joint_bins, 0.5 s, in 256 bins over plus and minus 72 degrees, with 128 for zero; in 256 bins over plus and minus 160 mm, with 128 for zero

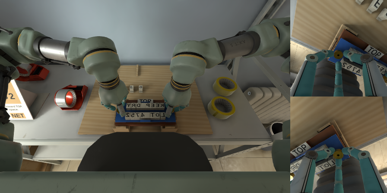R joints 102 31 -99 135 -114 97 44, 333 -105 1001, -1 0 -100, -87 -50 1, 22, tips 0 -20 146, 16 9 145, -16 9 145. L joints 96 31 -90 135 -119 108 39, 335 104 1010, 0 0 -100, 87 -50 0, 30, tips 0 23 146, 20 -11 146, -20 -12 146. Torso joints 392. Base. Head 0 54. Camera 99 0 1417, 58 0 -81, 0 -100 0

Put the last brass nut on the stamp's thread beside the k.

128 128 128 128 128 128 128 12 128 128 129 129 129 129 128 128 129 128 128 128 128 128 128 128 54 128 128 128 128 128 128 128 128 128 128 128 128 128 128 128
